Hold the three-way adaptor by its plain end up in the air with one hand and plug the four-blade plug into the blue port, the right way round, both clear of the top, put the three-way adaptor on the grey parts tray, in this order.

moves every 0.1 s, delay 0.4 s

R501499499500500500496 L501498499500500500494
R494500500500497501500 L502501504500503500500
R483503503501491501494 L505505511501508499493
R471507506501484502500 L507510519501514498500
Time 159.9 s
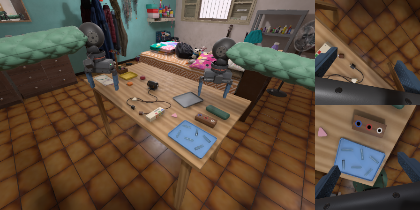C536 R565588393500600500598500482110e659550310 L437576387500600500402500518110e331538319

R463509508501478503496 L508514525501519497494
R461510509502474503500e474510525 L509515526501521497500
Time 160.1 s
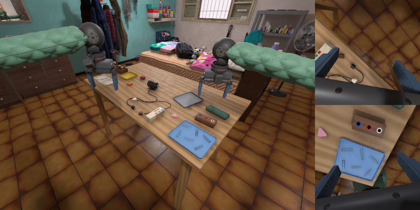C536 R565589393500600500598500482106e659550310 L437575388500600500402500519104e331538319

R461510508503471504496e475511523 L509515525502523497493
R463509507503471504500e476510521 L509515523502524496500
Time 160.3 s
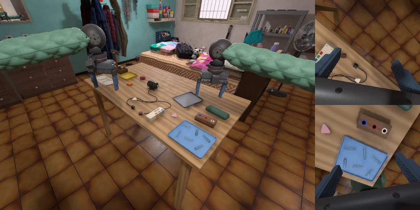C536 R559590394499600500600501491102e657550312 L438577391501600500404501527097e332538321

R466509507502472504495 L508515521502523496494
R468509507502471504500 L507515521502523497500
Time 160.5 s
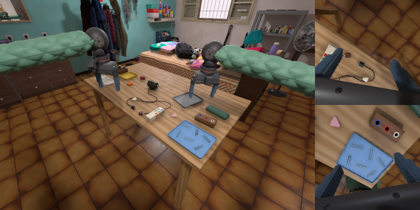C536 R551592396497600500600503509098e653552316 L439581397504600500409503541091e334539323

R468510506502470504496 L508516521502524497494e514506516
R469510506502471504500 L508516520502524497500
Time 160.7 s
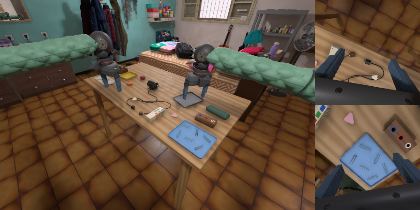C536 R542595398494600501595506532094e648554321 L441585403506600500418505557084e337541326

R470510506502471504496 L507515519502524496493
R471509505502472504500e475511516 L506515518501523496500
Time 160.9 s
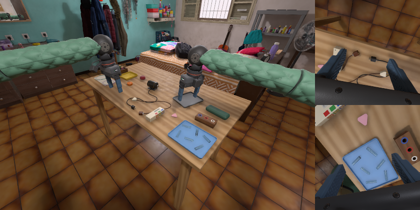C536 R535597399491600501586508551089e643556325 L443589407509600500429506570078e338542328

R471510505502472504496 L506515517502523497494
R472511504503471504500 L507516516502523497500
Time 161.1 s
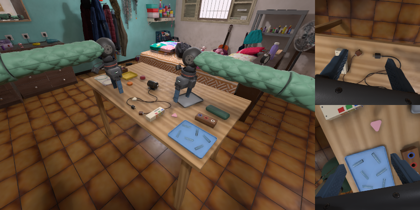C536 R528599401488599499572509569085e639558328 L444592412511599499443507582072e340543331

R473512504503471504496 L507517516502524497494
R474511504502471504500 L506517517502524496500
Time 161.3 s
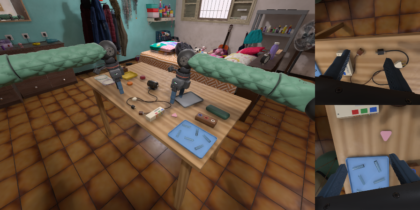C536 R521602402485599498555510583081e634561331 L446596416514599498459508591065e342545333

R475512504502471504496e472512514 L507517516501524496493e518509518
R475513503502472504500 L507518515501523497500
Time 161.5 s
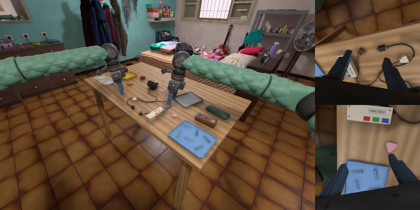C536 R515605404483598496535510593077e629563334 L447600420516599496476507597059e345547335

R476513503502472503500 L506518514502523497500
R476515503502471503500 L506520513502523497500
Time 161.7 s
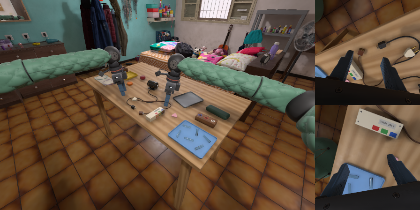C536 R509607405481598493514509599073e625566336 L448604424517598494495507600053e347549338

R476517503503471504500 L506520513502523496500
R478519501502473504500e470514510 L507522511502522496500
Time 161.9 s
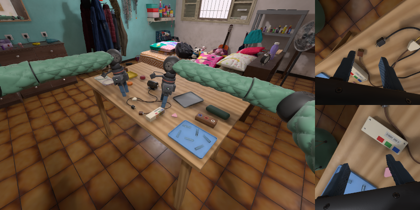C536 R503611406480598490491508599069e619568339 L449608428519598491513507599046e350551341

R482518501502477503500e474511508 L505521509502519497497
R485515500502481503500e478510506 L505517506501516498500
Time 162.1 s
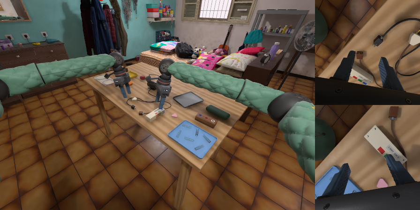C536 R498614407481597487470507595069e614570341 L450613431520597489530505595046e353553343

R490512499501486502500e482511504 L504513503501512499500
R495507499501492501500 L503507501501507500500
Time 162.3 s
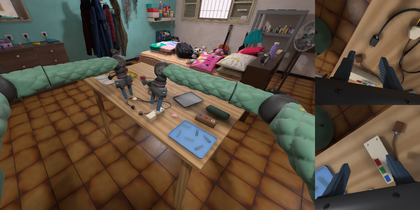C536 R493618407481597484449504586069e608573343 L452618434521597486547503588046e356556346

L502502500
hold
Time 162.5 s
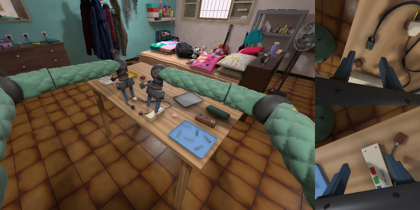C536 R489622407482597482436502576069e604575344 L453623436521597484559501581046e359559348

hold
hold
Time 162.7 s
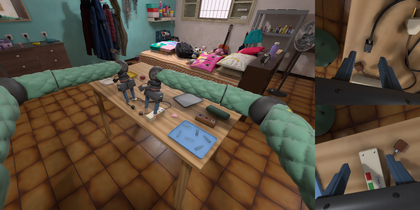C536 R487625407482596481429501570069e601576345 L453626437520596483565500576043e361561349

R500499499
hold
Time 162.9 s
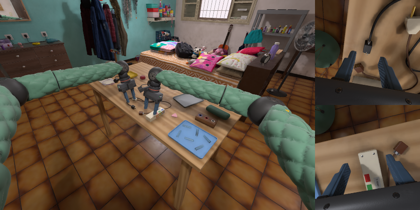C536 R486626407482597481428501569069e600577345 L454626437519597483566500575043e361561349

hold
hold
hold
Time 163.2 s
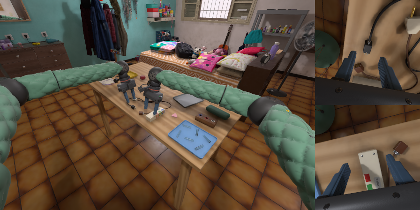C536 R486626408482597481428500570069e600577345 L454626437520597483566500576043e361561350

hold
R502497498 L501496498
R502496498
R501497498 L501497498
hold
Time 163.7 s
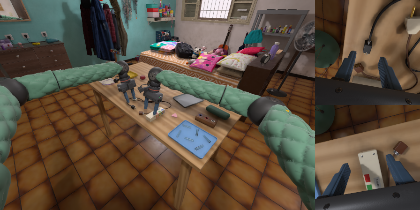C536 R486626408482597481428500570069e600577345 L454626437520597483566500576043e361561350

hold
R500505498 L501504498
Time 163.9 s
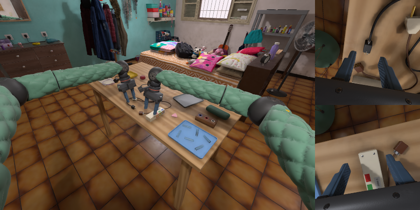C536 R487625407482597481428501570069e600577345 L454626437520597483565500576043e361561349

R499512498 L502512498
R497520497500499501500 L503520497e508509505
R497525497 L503525497
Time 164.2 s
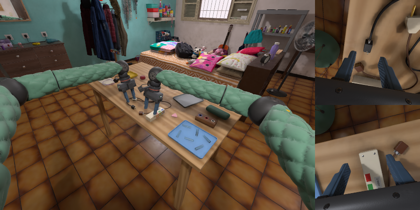C536 R487625407482597481428500570069e600577345 L454626437520597483565500576043e361561349

R498524497 L502522497
R498516498e492509500 L502517497
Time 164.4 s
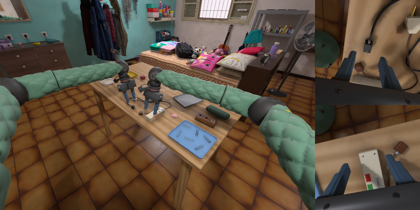C536 R486626407482597481428500570069e600578345 L454627437520597483565500576043e361561349

R499509497 L502509497
R500504497 L501504498
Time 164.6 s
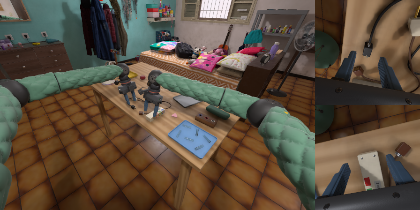C536 R486630407482596481428500569069e600580345 L454631437519597483566500576043e362562350

hold
hold
